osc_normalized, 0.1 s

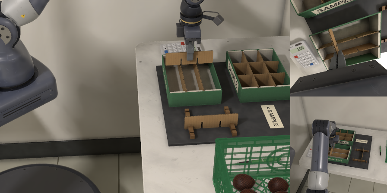R 540 -294 839, -1 0 -100, -64 -77 0, 3. Camera -468 -1176 1659, 54 59 -59, 72 -69 -2

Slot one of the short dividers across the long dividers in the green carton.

[-0.003, 0.002, -0.011, 0.000, 0.000, 0.000, 1.00]
